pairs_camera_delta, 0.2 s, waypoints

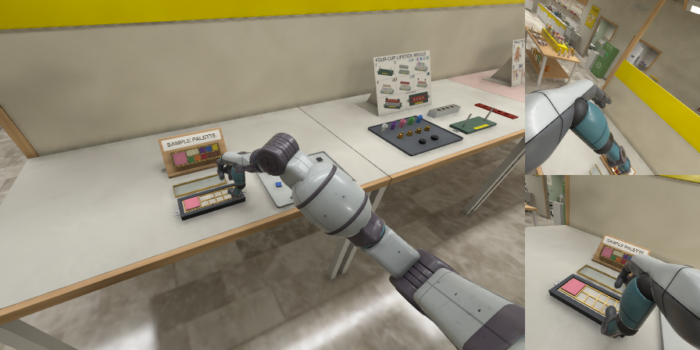R -117 36 737, -36 73 58, -51 -67 53, 28, tips 24 25 133, 24 91 135, 9 54 93. L -281 -224 240, 15 -24 96, 99 10 -13, 119, tips 21 14 152, 30 -130 154, 6 -130 154. Head -23 40. Camera 564, 0 -76 -64

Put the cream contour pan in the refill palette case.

R: position x=+58 y=-13 z=+17 rotation rx=+0.7 ry=-2.9 rz=-4.3 grip=-1 thumb thumb_x=+0 thumb_y=+0 thumb_z=+0 index index_x=+0 index_y=-1 index_z=+0 middle middle_x=+0 middle_y=+0 middle_z=+0 | L: position x=-1 y=+0 z=+0 rotation rx=-0.1 ry=+0.0 rz=-0.1 thumb thumb_x=+0 thumb_y=+0 thumb_z=+0 index index_x=+0 index_y=+0 index_z=+0 middle middle_x=+0 middle_y=+0 middle_z=+0
